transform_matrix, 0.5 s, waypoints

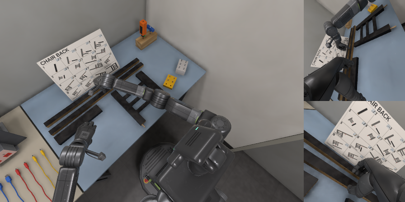R 720 11 70, 0 1 -100, 100 2 0, 40, tips 15 19 125, 21 74 126, 4 75 125, -12 75 122, -28 77 109. L 478 239 152, 21 15 -97, -57 82 0, 96, tips 15 13 123, 21 -105 124, 4 -106 126, -12 -107 121, -28 -103 103. Base. Camera 181 155 930, 26 -34 -90, -71 -71 7
right matrix: -0.021 1.000 0.000 0.720 1.000 0.021 0.006 0.011 0.006 0.000 -1.000 0.070; gripper: 0.040; thumb: 0.015 0.019 0.125; index: 0.021 0.074 0.126; middle: 0.004 0.075 0.125; ring: -0.012 0.075 0.122; little: -0.028 0.077 0.109
left matrix: -0.792 -0.573 0.212 0.478 -0.554 0.819 0.148 0.239 -0.258 0.000 -0.966 0.152; gripper: 0.096; thumb: 0.015 0.013 0.123; index: 0.021 -0.105 0.124; middle: 0.004 -0.106 0.126; ring: -0.012 -0.107 0.121; little: -0.028 -0.103 0.103
base: 0.000 0.000 0.000

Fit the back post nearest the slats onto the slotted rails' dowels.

right matrix: -0.021 1.000 0.000 0.716 1.000 0.021 0.006 0.010 0.006 0.000 -1.000 0.017; ring: -0.012 0.075 0.121; little: -0.027 0.077 0.109
left matrix: -0.792 -0.573 0.211 0.479 -0.554 0.819 0.148 0.239 -0.258 0.000 -0.966 0.152; thumb: 0.015 0.012 0.123; middle: 0.004 -0.107 0.126; little: -0.028 -0.105 0.102
